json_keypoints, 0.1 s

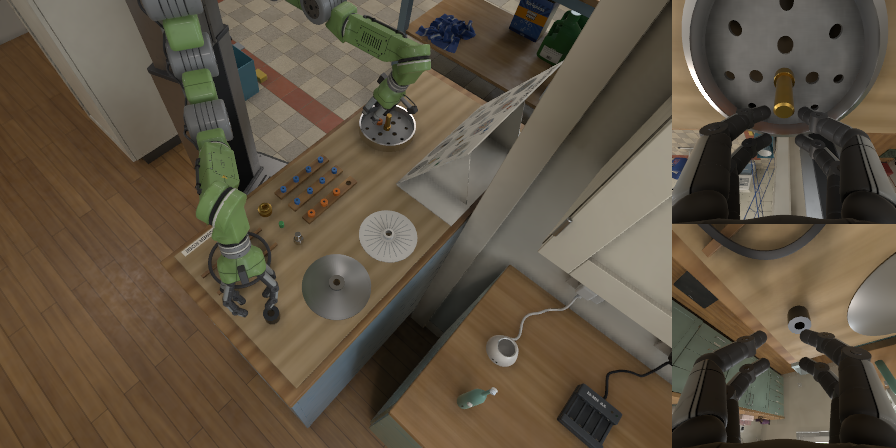R 457 -626 979, 28 -31 -91, 74 67 0, 36, tips 18 -26 146, 18 26 147, -18 26 147, -18 -26 147. L 486 50 936, -32 12 -94, -34 -94 0, 29, tips 18 23 146, 18 -23 146, -18 -22 146, -18 22 147. Base. Camera 721 -825 1835, -18 46 -87, 92 40 2
{"right": {"points": [423.0, -588.0, 1088.0, 436.2, -644.5, 979.3, 477.9, -606.9, 979.3], "thumb": [18.4, -26.3, 146.4], "index": [18.4, 25.9, 146.8], "middle": [-18.4, 25.9, 146.8], "ring": [-18.4, -25.9, 146.8]}, "left": {"points": [525.1, 35.9, 1048.8, 477.8, 26.9, 936.2, 494.7, 73.3, 936.2], "thumb": [18.3, 22.6, 146.3], "index": [18.4, -22.7, 146.4], "middle": [-18.4, -22.1, 146.5], "ring": [-18.4, 21.7, 146.6]}, "base": [0.0, 0.0, 0.000]}

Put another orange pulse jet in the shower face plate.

{"right": {"points": [422.8, -588.2, 1088.0, 436.1, -644.6, 979.3, 477.7, -607.1, 979.3], "thumb": [18.4, -26.8, 146.4], "index": [18.4, 25.6, 147.0], "middle": [-18.4, 25.6, 147.0], "ring": [-18.4, -25.6, 147.0]}, "left": {"points": [519.8, 21.7, 1064.9, 473.8, 8.0, 952.3, 485.4, 55.4, 952.3], "index": [18.4, -22.6, 146.4], "middle": [-18.4, -22.4, 146.4], "ring": [-18.4, 21.9, 146.6]}, "base": [0.1, 0.0, 0.000]}
